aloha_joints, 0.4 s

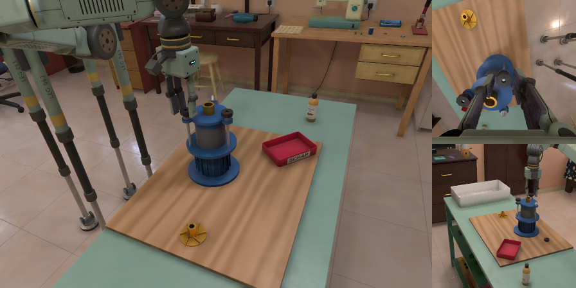R joints 66 111 -78 122 -66 89 147, 610 -3 233, 0 0 -100, -100 -2 0, 37. Torso joints 572. Base. Camera 1096 -421 572, -56 59 -58, 76 65 -6
[1.156, 1.932, -1.360, 2.136, -1.157, 1.545, 2.561, 0.31, 0.572, 0.000, 0.000, 0.000]

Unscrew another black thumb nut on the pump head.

[1.148, 1.918, -1.354, 2.134, -1.164, 1.561, 2.786, 0.00, 0.572, 0.000, 0.000, 0.000]
